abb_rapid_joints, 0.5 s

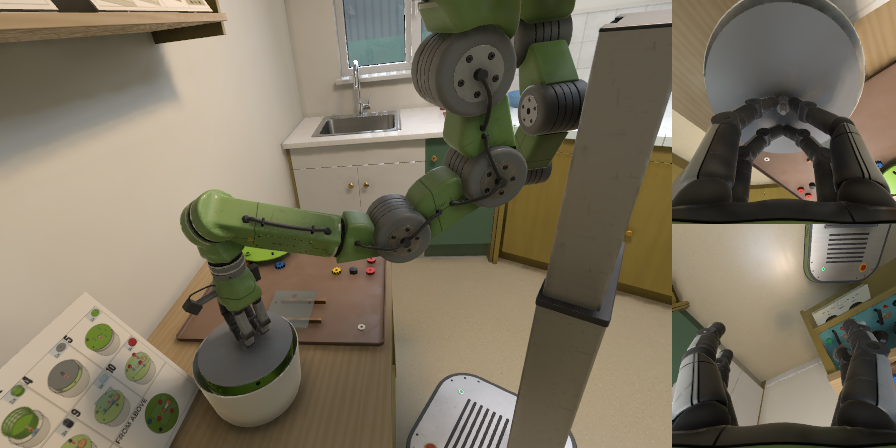R joints 48 -43 57 102 113 156 -25, 251 -384 138, 0 0 -100, 0 100 0, 126, tips 18 -74 147, 18 74 147, -18 74 147, -18 -74 147. L joints 47 -17 66 62 122 145 -114, 354 490 148, 0 0 -100, 99 -16 0, 9, tips 18 11 147, 18 -14 147, -18 -6 146, -18 5 146. Torso joints 830. Base. Camera -131 739 647, 59 -65 -49, -78 -62 -12
T_ROB_R: MoveAbsJ [47.8,-42.9,57.2,101.5,112.9,156.1,-24.8], vmax, fine, tool0;
T_ROB_R: g_MoveTo 126.1;
T_ROB_R: Set_thumb [18.4,-73.8,146.7];
T_ROB_R: Set_index [18.4,73.7,146.7];
T_ROB_R: Set_middle [-18.4,73.7,146.7];
T_ROB_R: Set_ring [-18.4,-73.6,146.7];
T_ROB_L: MoveAbsJ [47.0,-16.8,66.3,61.7,122.4,145.0,-113.9], vmax, fine, tool0;
T_ROB_L: g_MoveTo 8.7;
T_ROB_L: Set_thumb [18.4,11.2,146.7];
T_ROB_L: Set_index [18.4,-13.5,146.5];
T_ROB_L: Set_middle [-18.4,-5.7,145.6];
T_ROB_L: Set_ring [-18.4,4.8,145.8];
Set_torso [829.7];
Set_base [0.0,0.0,0.0];

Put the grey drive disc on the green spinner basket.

T_ROB_L: MoveAbsJ [46.9,-15.9,64.4,62.0,123.6,143.4,-112.5], vmax, fine, tool0;
T_ROB_L: g_MoveTo 0.0;
T_ROB_L: Set_thumb [18.4,-2.6,140.7];
T_ROB_L: Set_index [18.4,6.7,137.6];
T_ROB_L: Set_middle [-18.4,12.3,136.5];
T_ROB_L: Set_ring [-18.4,-12.3,136.6];
Set_base [0.0,0.1,0.0];
